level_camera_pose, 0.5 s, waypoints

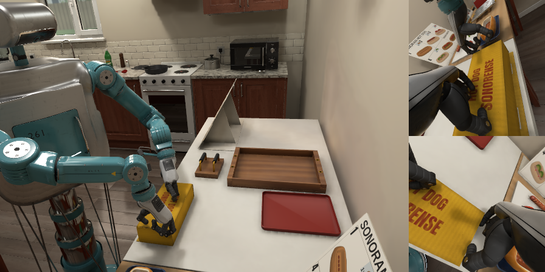R -197 611 680, -39 91 15, 84 42 -34, 28, tips 16 17 107, 16 77 107, 6 43 74. L -158 610 842, 1 100 0, -37 1 93, 29, tips 16 -16 107, 16 -77 107, 6 -43 75. Base. Camera 670, -3 41 91, 100 7 0
R451653420461591515584542466028t500500500i500500500m500500500 L461653461501600500463501593029t500500500i500500500m500500500 B500500500

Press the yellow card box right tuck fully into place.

R452649411467594512588535469028 L461648464498600503457496590032t502502500m501500500
